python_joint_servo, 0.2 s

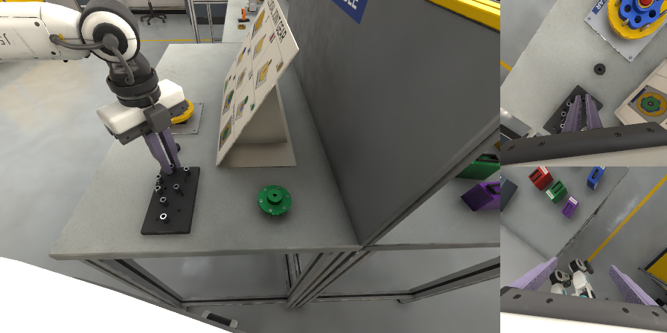R joints 154 69 -115 113 -55 114 -93, 310 -340 230, 0 0 -100, -64 -77 0, 128. L joints 118 61 -113 118 -78 85 -61, 393 270 36, 0 0 -100, 91 -43 0, 11. Torso joints 241. Base. Head 15 49. Camera 145 21 386, 63 17 -76, 27 -96 0
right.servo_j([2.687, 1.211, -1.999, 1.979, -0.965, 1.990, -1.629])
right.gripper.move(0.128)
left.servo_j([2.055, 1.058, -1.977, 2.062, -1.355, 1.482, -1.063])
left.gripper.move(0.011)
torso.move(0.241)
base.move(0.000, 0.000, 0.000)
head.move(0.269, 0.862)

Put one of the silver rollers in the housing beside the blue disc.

left.servo_j([2.056, 1.059, -1.977, 2.063, -1.355, 1.482, -1.063])
left.gripper.move(0.000)
